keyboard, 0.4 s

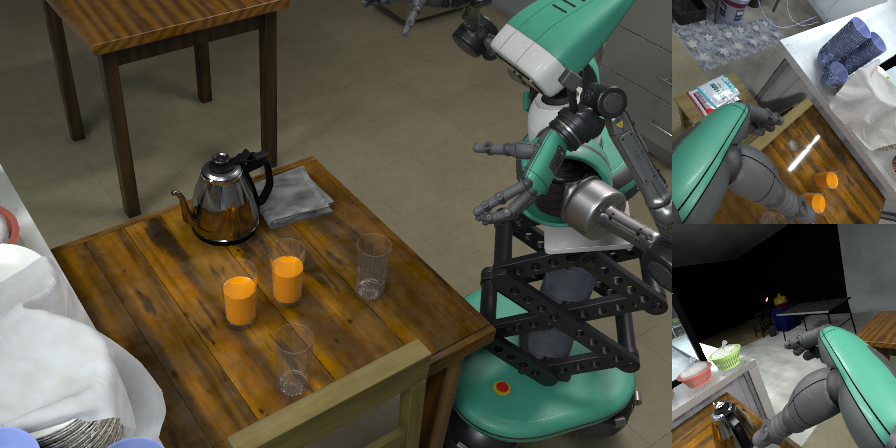R 147 773 1604, -67 46 -58, -74 -37 56, 96, tips 15 -12 123, 21 106 124, 4 106 125, -13 107 122, -28 104 102. L 265 748 984, -85 47 24, 4 -41 91, 96, tips 15 12 123, 21 -106 124, 4 -106 125, -13 -107 122, -28 -104 102. Camera 1198, 3 65 76, 100 -5 0

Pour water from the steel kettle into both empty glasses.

L> a14 f6 w8 k2 e2 x12 thumb 0 -11 1 index 0 11 1 middle 0 12 0 ring 0 12 0 little 0 9 4
